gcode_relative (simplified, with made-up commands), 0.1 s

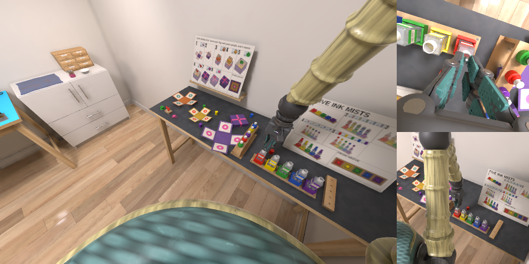R 576 -226 120, 0 0 -100, 45 89 0, 10. Camera 129 16 623, 67 14 -73, 21 -98 0

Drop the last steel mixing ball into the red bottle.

G91 G1 X-1.0 Y0.1 Z-0.1 A0.0 B0.0 C0.0 S0.4
